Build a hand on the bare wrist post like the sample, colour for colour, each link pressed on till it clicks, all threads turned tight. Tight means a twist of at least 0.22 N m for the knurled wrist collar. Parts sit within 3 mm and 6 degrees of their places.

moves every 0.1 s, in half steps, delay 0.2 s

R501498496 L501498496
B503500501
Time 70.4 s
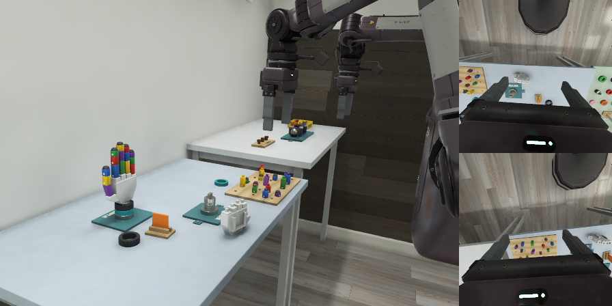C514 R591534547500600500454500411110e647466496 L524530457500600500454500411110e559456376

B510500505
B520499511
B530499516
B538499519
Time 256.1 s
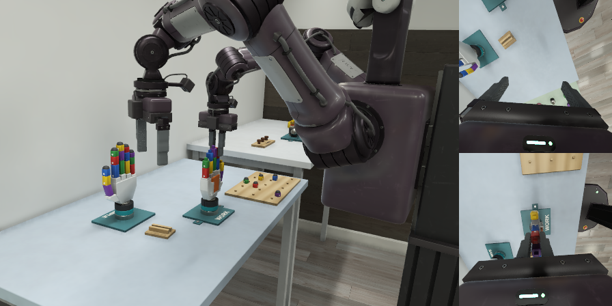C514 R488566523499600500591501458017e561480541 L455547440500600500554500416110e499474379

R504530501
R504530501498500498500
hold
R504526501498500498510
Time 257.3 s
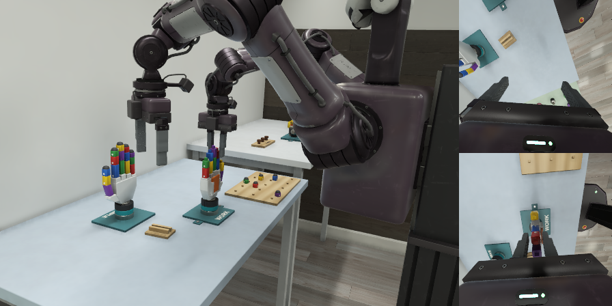C514 R488566523500600500591500458027e561481541 L455547440500600500554500416110e499474379

hold
R504480501
R507458504
R516446518502494500500e521472490
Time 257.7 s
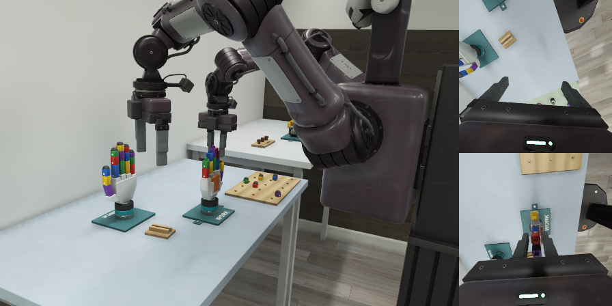C514 R488566523500600500591500458027e561481541 L455547440500600500554500416110e499474379

R531450536500486500500e533470499
R546470558500476500500e547478519
R557494574500468500500e554490533
R561514582500462500500e555498537
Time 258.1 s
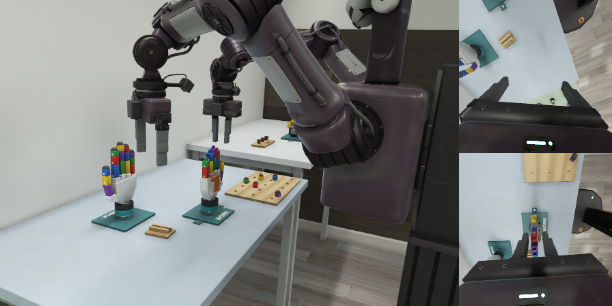C514 R492555528500600500594500465027e566475541 L455547440500600500554500416110e499473379

R562526580500462500500e553504539
R561534575500462500500
R559538575500460500500e543524545
R557542574500460500500e541530544
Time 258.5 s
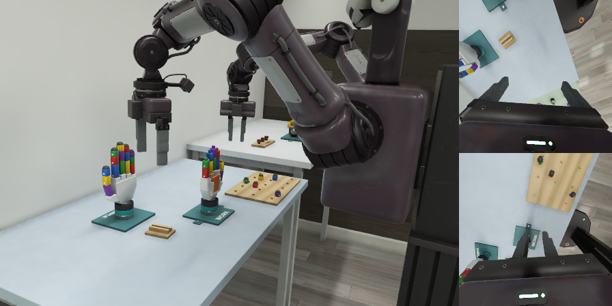C514 R505559546500600500600500492027e579474549 L455547440500600500554500416110e499474379

R557546574502462500500e539536544
R557546574502462500500e540538542
R557548573500462498500e538542539
R556548570500462500500e535542535
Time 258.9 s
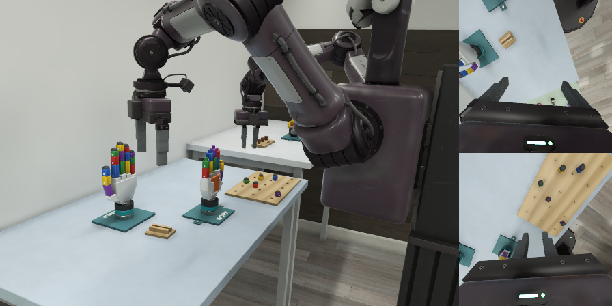C514 R517569563499600500598501522027e590480559 L455547440500600500554500416110e499474379

R554550570502460500500e536546533
R554552570502460500500e534550530
R554554570500460500500e533550526
R554552570500462500500e532552524
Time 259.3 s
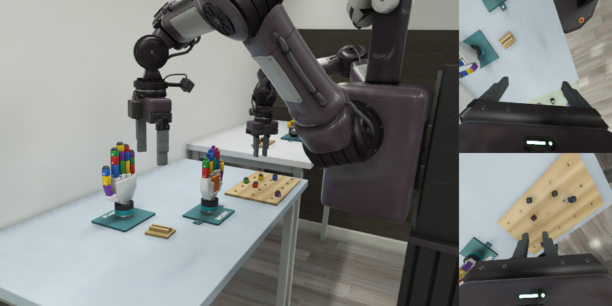C514 R529580579500600500587500550027e600489567 L455547440500600500554500416110e499474379

R552552567502464500500e528552521
R551552563502470500500e525548516
R546550560502478500500e520546513
R535538545500488500500e510534509
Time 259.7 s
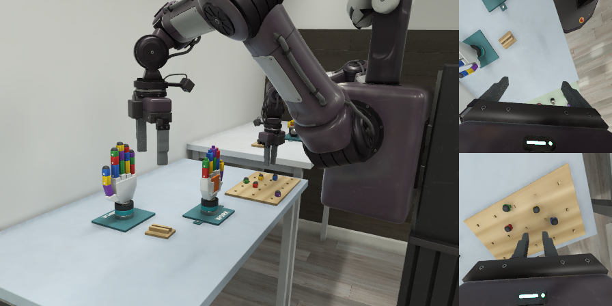C514 R540592594500600500570500572027e608501573 L455547441500600500554500416110e499474379

R524524528
R511510513
R503502503502500500500
hold
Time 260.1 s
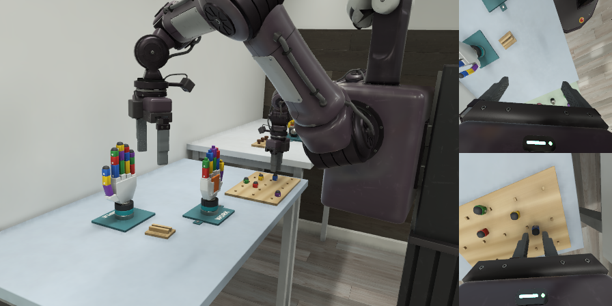C514 R547600604500600499564501577027e612508575 L455547441500600500554500416110e499474379

hold
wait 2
R501496496
R499496494
hold
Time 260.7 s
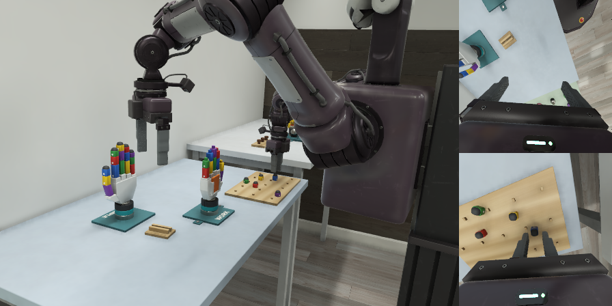C514 R547600604500600500564500577027e612508575 L455547441500600500554500416110e499474379

hold
hold
R500512498
R500524498500502500500e488520506
R502528498e490524506
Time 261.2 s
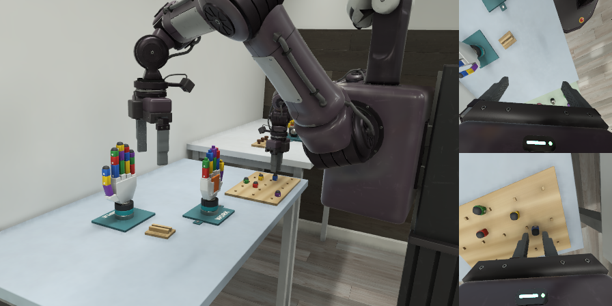C514 R547600603500600500564500577027e612508575 L455547441500600500554500416110e499474379

R502528498500500500473
R500520498
R500510498
hold
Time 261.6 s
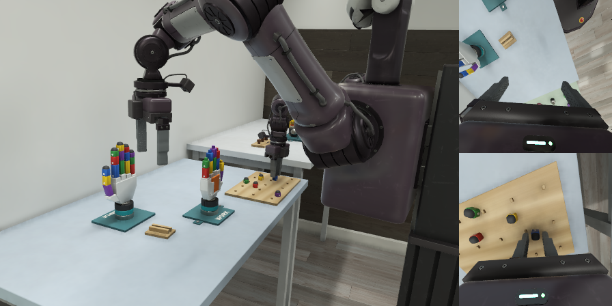C514 R547606603500600500564500576027e611512575 L455547441500600500554500416110e499474379

hold
hold
hold
hold
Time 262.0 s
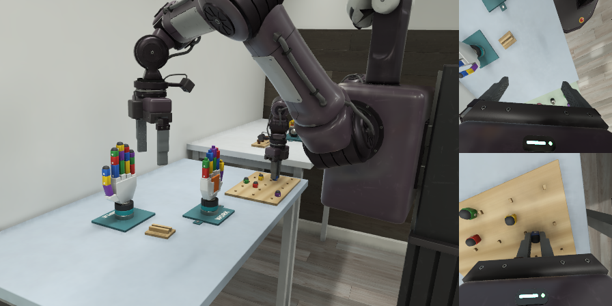C514 R547607603500600500564500577017e611512576 L455547441500600500554500416110e499474379

R501476496500502500500
R496452491500506500500
R482432471500518500500
R466422451500532500500
R453426438500542500500
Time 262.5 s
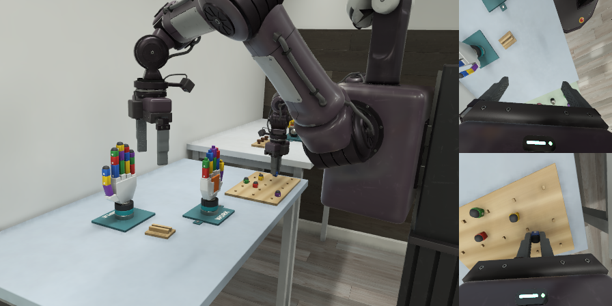C514 R546601602500600500567500574017e612511575 L455547441500600500554500416110e499474379

R447436428500544498500e459458491
R444444424500544500500e450450486
R442450421500546500500e447450482
R441456419498546500500e442448476
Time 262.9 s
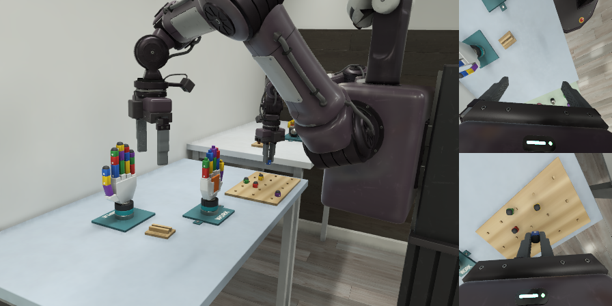C514 R535586588500600501587500550017e608505574 L455547441500600500554500416110e499474379

R441458419498546500500e440454474
R439462418500546502500e439460472
R437466416500544500500e435464469
R437468416500544500500e433464462
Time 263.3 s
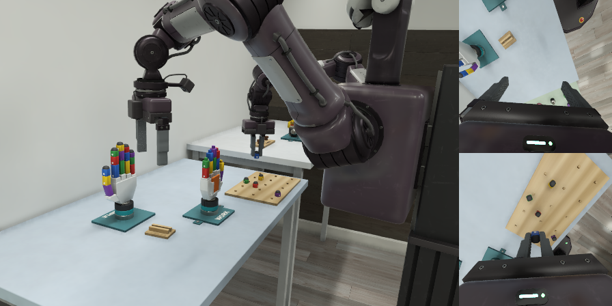C514 R522576570500600500599500517017e596494569 L455547440500600500554500416110e499474379

R438470414500546502500e432470458
R438472414500546502500e433472454
R437476416498544500500e432476450
R439482418498538500500e431488451
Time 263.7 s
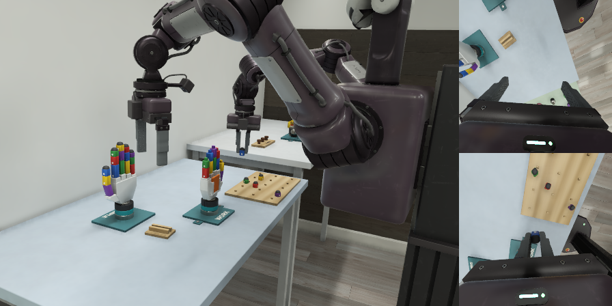C514 R508570552500600501599500483017e583486561 L455548440500600500554500416110e499474379

R442486421500528502500e435494450
R457494439500516502500e451490454
R474500461e468496468
R489502483
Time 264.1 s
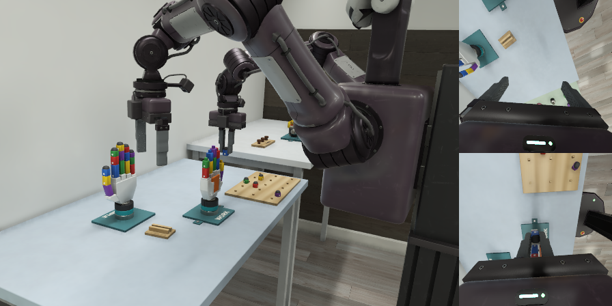C514 R494566534500600500591500459017e568482550 L455548440500600500554500416110e499474379

hold
hold
hold
hold
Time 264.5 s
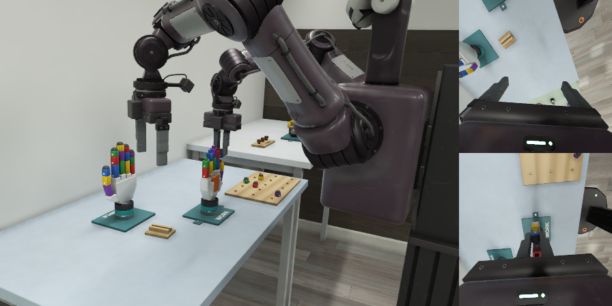C514 R491567531500600500591500458017e565481546 L455547440500600500554500416110e499474379

hold
hold
R505500503
hold
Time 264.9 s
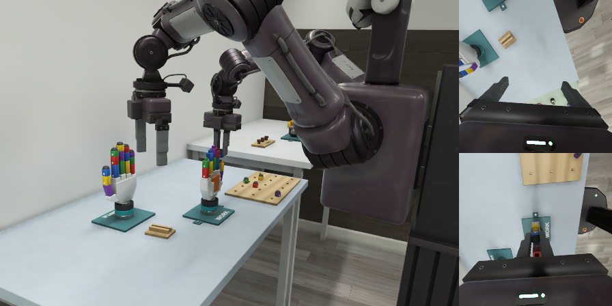C514 R491567530500600500591500458017e565481546 L455547440500600500554500416110e499474379

R504498501
hold
hold
R502506500
R502514500
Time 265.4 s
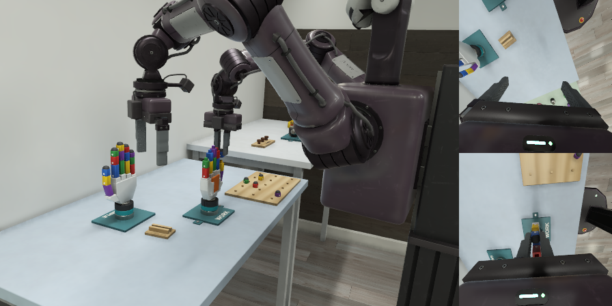C514 R492567531500600500591500458017e565481546 L455547440500600500554500416110e499474379

R504514501
R504510501
R504510501
R502510500
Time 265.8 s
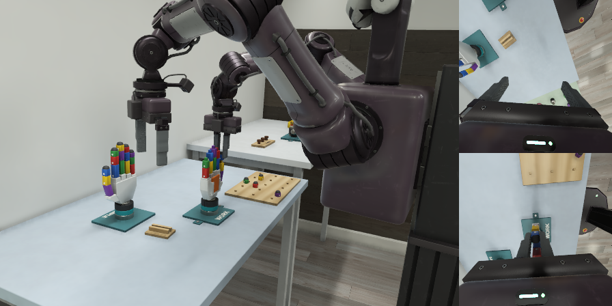C514 R492569531500600500591500458017e565482547 L455547440500600500554500416110e499474379

hold
hold
hold
R504516501
R504526501
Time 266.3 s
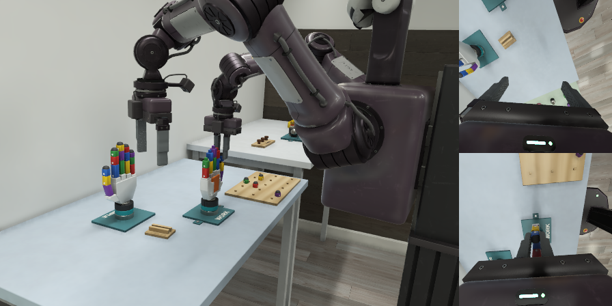C514 R492570531500600500591500458017e564483547 L455547440500600500554500416110e499474379

R504532501
R504538501
R502534500
hold
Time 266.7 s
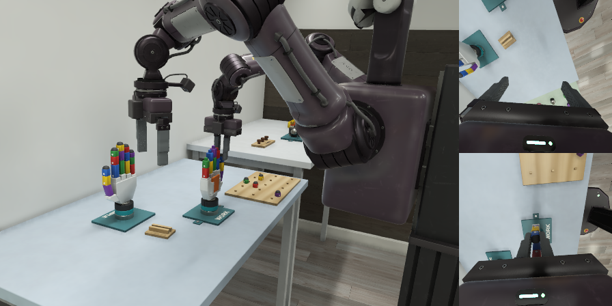C514 R492571531499600500591501458017e564484548 L455547440500600500554500416110e499474379

hold
R504514501500500498510
R504502501
R504498501
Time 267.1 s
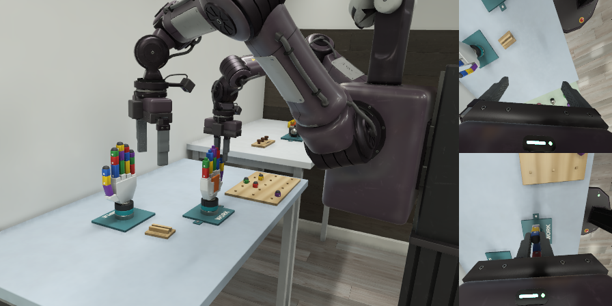C514 R492572531499600500591501458017e564484548 L455547440500600500554500416110e498474379

hold
hold
R504498499
hold
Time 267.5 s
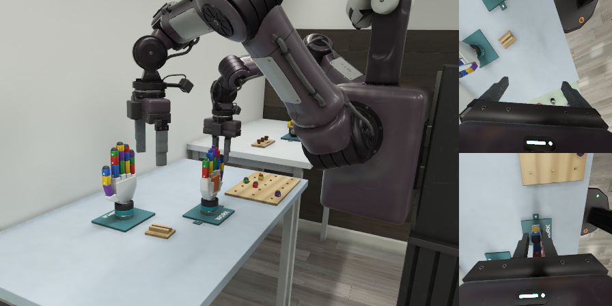C514 R491572531500600500591500458027e564484547 L455548440500600500554500416110e499474379

hold
R504480501
R507462504500498500500
R523456509500490500500e522474495
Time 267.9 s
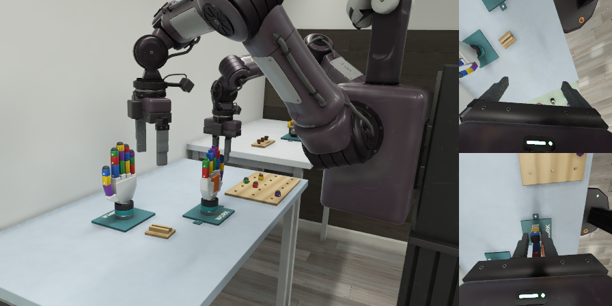C514 R492572531500600500591500458027e564484548 L455547440500600500554500416110e499474379

R541462518500478500500
R561484528498464500500
R577510538498454500500
R583530539500448500500
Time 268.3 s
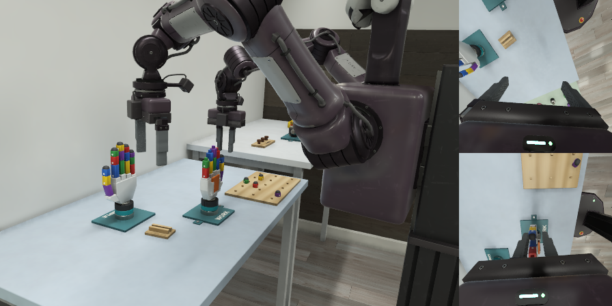C514 R496563533500600501594501466027e570479548 L455547440500600500554500416110e499474379

R582540537500444500500
R578548536500444500500
R576552536500446500500e554530541
R574556533502446500500e551544545
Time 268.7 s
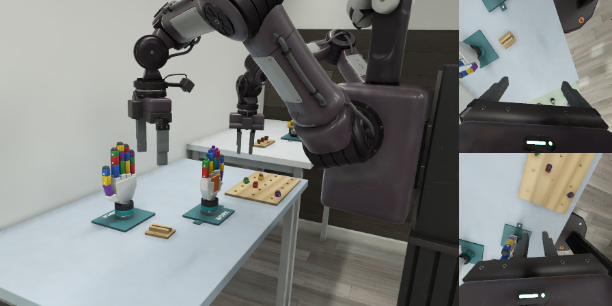C514 R513569541500600500600500504027e585479557 L455547440500600500554500416110e499474379

R572560533502446500500e552550541
R571564532500444500500e551556536
R567564532500446498500e550558534
R561566528500456498500e545560529
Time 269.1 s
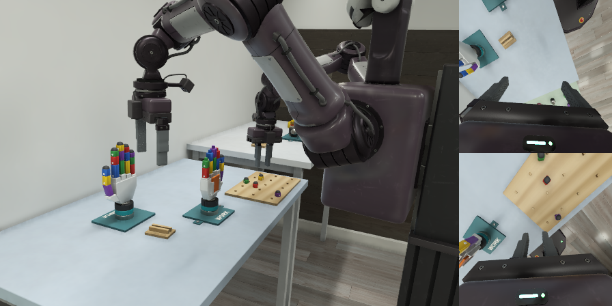C514 R529581549499600500590501544027e598488566 L455547440500600500554500416110e499474379

R552564524500468500500e540556521
R538552515500484500500e524540514
R521536507e508526508
R508518502e499514504
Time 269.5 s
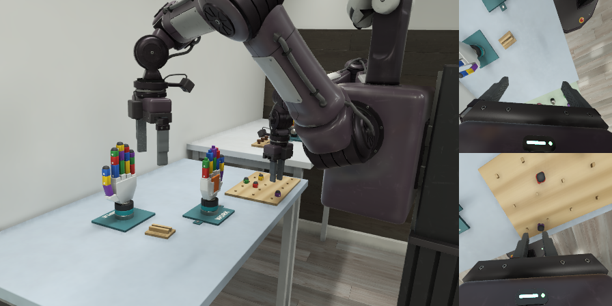C514 R542596556500600500570500571027e609501572 L455547441500600500554500416110e499474379

Re497510503
hold
hold
R500510500502516500500
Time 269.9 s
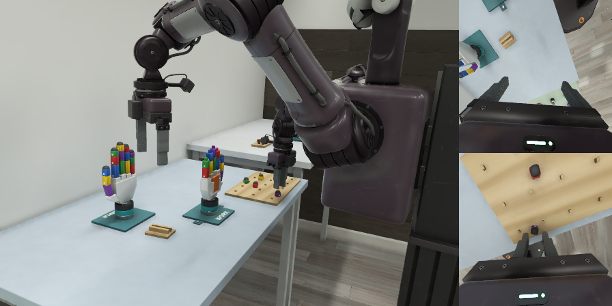C514 R544601557500600500569500573027e611505574 L455547440500600500554500416110e499474379

R498522502500532500500
R498528502500524500500
R498528500500508500473e488520506
R502520498e495520505
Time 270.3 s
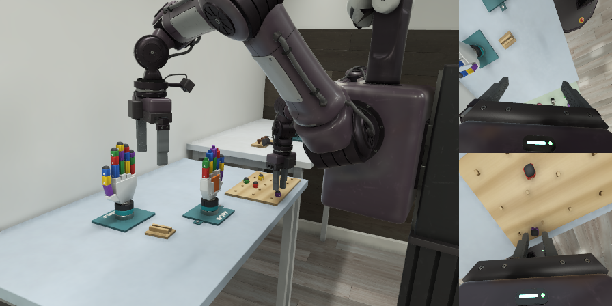C514 R544604557500600500577500564027e610506574 L455547440500600500554500416110e499474379

R502510498
R500504500
hold
hold
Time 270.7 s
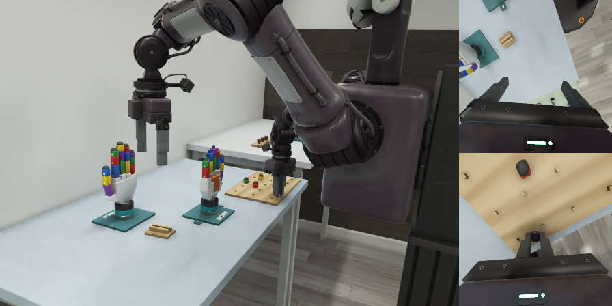C514 R544608557500600500579500561017e609509575 L455547441500600500554500416110e499474379

hold
hold
hold
R500480498
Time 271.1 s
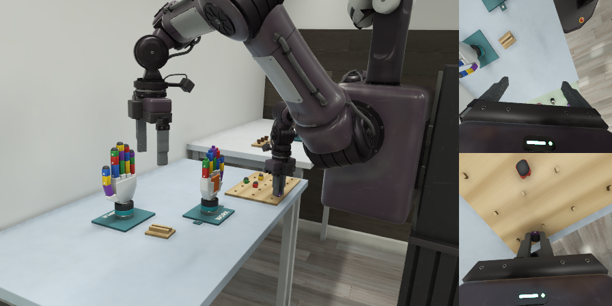C514 R544608557501600500579500561017e609509575 L455547440500600500554500416110e499474379

R495456495502504502500
R483430486500514502500
R471412473500524500500
R461408464500532498500e456450486
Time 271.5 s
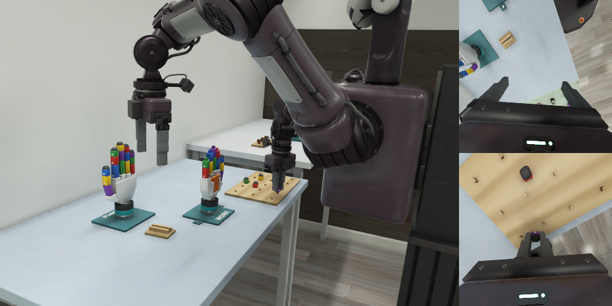C514 R543602556500600500581500559017e610508575 L455547441500600500554500416110e499474379

R450414458500534498500e448432478
R445420455500534500500e442424466
R441424452500534500500e441428460
R439426451498534500500e441430452
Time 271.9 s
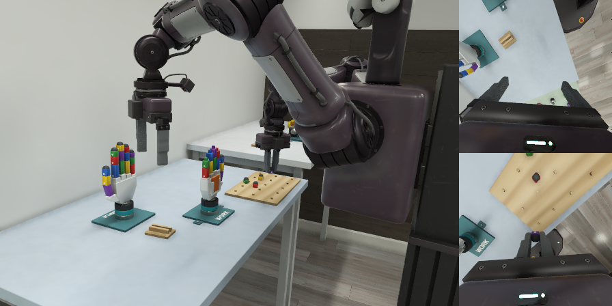C514 R533583548500600500592500538017e603498571 L455547440500600500554500416110e499474379

R438430449498534500500e441444452
R436434447500534502500e440450447
R432438446500534502500e440454441
R430440445500534500500e439456435
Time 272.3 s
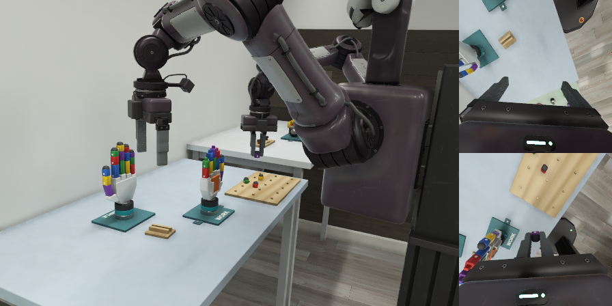C514 R519567537500600500599500513017e591483561 L455547440500600500554500416110e499474379

R431446443500534500500e438464430
R427450440500534502500e434476430
R425458440500534502500e433482423
R422472439500534500500e430494420
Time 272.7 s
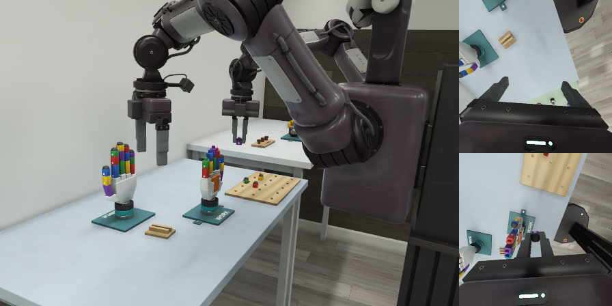C514 R503554525500600500599500487017e578473547 L455547440500600500554500416110e499474379

R423490441500532500500e426510428
R437518451500524502500
R455542465500516502500
R477548483
